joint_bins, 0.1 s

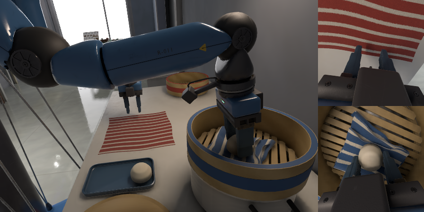R joints -3 35 63 0 -89 0, 668 -185 132, 14 0 -99, 5 -100 0, 48. L joints 0 -9 107 0 -98 -86, 378 216 44, 0 0 -100, -100 -7 0, 39. Torso joints 713. Base. Camera 512 -518 390, -3 91 -42, 100 -1 -9

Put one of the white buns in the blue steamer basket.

128 128 128 128 128 128 185 128 128 128 128 128 128 106 128 128 128 128
